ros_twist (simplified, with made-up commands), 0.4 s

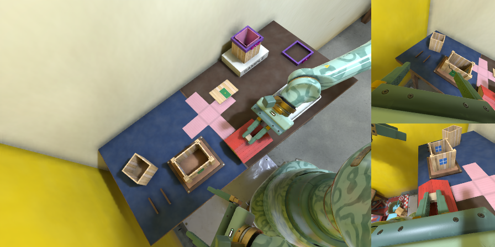R 361 70 66, 9 81 -57, 99 -11 0, 17. L 302 323 138, 79 28 -55, 33 -95 -1, 110. Base. Camera 284 262 712, 37 -12 -92, -67 -72 -17

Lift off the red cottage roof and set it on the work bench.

right_twist: {linear: {x: -0.002, y: -0.005, z: -0.035}, angular: {x: 0.01, y: 0.01, z: 0.00}}
right_gripper: {position: 0.046}
left_twist: {linear: {x: 0.000, y: 0.000, z: 0.000}, angular: {x: 0.00, y: 0.00, z: 0.00}}
left_gripper: {position: 0.110}
cmd_vel: {linear: {x: 0.000, y: 0.000}, angular: {z: 0.000}}
